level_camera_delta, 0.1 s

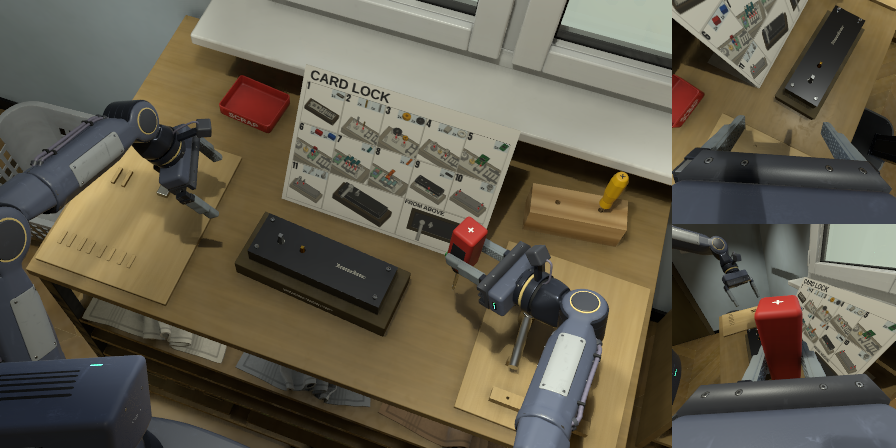R 217 1134 590, -68 31 66, 70 -1 72, 42. L -216 1216 770, 47 88 3, 2 3 -100, 110. Base. Camera 1413, 1 87 49, 100 -1 0

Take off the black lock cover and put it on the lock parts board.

R523496487500508500490 L539513482499518505500 B500500500
